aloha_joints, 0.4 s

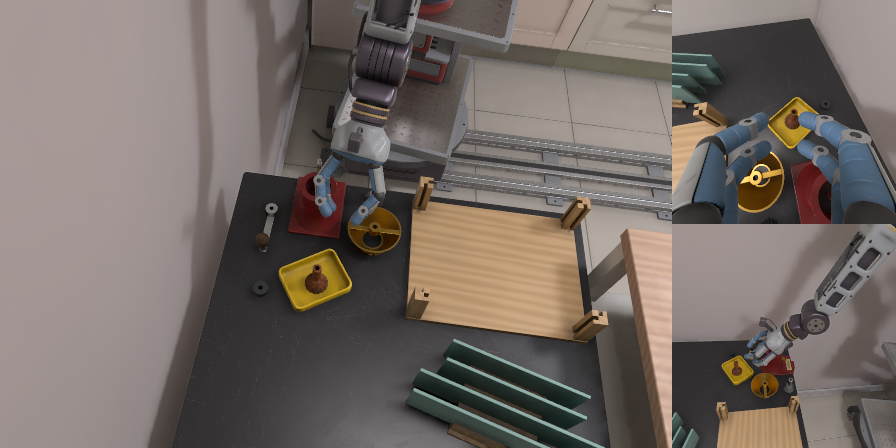R joints -1 35 124 1 -23 89, 901 4 157, 69 0 -72, 0 -100 0, 32, tips 18 -24 147, 18 24 147, -18 24 147, -18 -23 146. Torso joints 413. Base. Camera 1398 95 929, -52 -11 -85, -29 96 6
[-0.010, 0.614, 2.169, 0.020, -0.406, 1.561, 0.25, 0.018, -0.024, 0.147, 0.018, 0.024, 0.147, -0.018, 0.024, 0.147, -0.018, -0.023, 0.146, 0.413, 0.000, 0.000, 0.000]

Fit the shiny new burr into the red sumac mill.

[-0.057, 0.547, 2.433, 0.006, -0.584, 1.565, 0.25, 0.018, -0.025, 0.147, 0.018, 0.024, 0.147, -0.018, 0.024, 0.147, -0.018, -0.024, 0.146, 0.413, 0.000, 0.000, 0.000]
